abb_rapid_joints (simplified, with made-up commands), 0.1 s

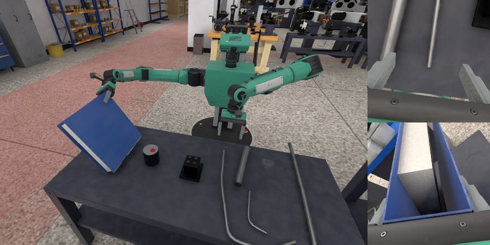R joints 85 85 -66 86 -77 42 21, 669 -621 839, 91 19 -38, -5 -84 -54, 78. L joints 128 19 -120 93 115 -70 63, 622 56 745, 21 0 -98, 0 -100 1, 94. Torso joints 242. Camera 1373 30 1317, -79 -22 -57, -27 96 0
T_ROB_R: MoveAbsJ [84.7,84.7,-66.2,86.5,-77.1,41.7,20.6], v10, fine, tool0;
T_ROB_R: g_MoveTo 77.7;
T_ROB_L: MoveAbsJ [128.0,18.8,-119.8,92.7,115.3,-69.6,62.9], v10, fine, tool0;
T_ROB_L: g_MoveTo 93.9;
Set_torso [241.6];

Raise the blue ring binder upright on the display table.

T_ROB_R: MoveAbsJ [87.4,83.4,-66.0,93.2,-89.3,44.4,26.5], v300, fine, tool0;
T_ROB_R: g_MoveTo 67.7;
T_ROB_L: MoveAbsJ [127.9,18.9,-119.9,92.9,115.1,-69.3,63.1], v10, fine, tool0;
Set_torso [244.0];
